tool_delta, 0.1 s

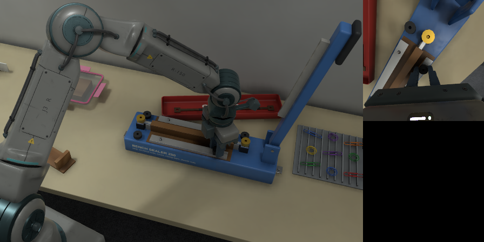R 112 867 671, 0 100 0, 41 0 -91, 24. Base. Camera 951, 1 75 66, 100 -2 0

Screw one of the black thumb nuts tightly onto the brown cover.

R500500500500500502477 B500500500
